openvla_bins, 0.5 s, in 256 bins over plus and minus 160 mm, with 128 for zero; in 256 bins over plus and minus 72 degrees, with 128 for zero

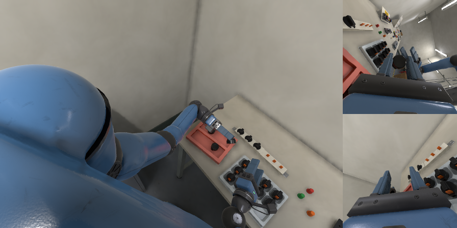R 342 212 652, 61 -62 50, 47 79 40, 52. L 271 106 753, 66 62 -42, -40 -19 -90, 38. Base. Camera 1603, 0 -59 -80

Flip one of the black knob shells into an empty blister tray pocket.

123 103 131 165 128 120 140 171 141 91 85 130 127 88 128 128 128
